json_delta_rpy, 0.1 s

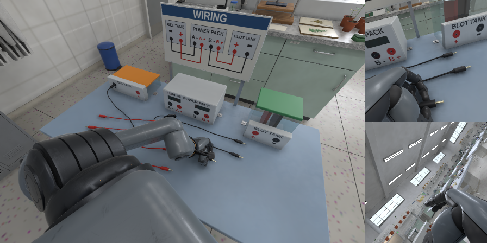R 510 -44 569, 71 69 12, 68 -72 12, 96, tips 17 -13 122, 29 106 123, 6 107 125, -18 107 121. L 378 222 -2, 13 -36 -92, -86 -51 8, 2, tips 18 -31 107, 25 -56 109, 6 -44 75, -13 -40 66. Base. Head 49 49. Camera 101 59 568, 43 50 -75, 75 -66 0

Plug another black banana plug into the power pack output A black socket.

{"left": {"grip": 0.00, "thumb": {"thumb_x": 0.0, "thumb_y": -1.9, "thumb_z": -1.5}, "index": {"index_x": -0.9, "index_y": 1.6, "index_z": -0.9}}}
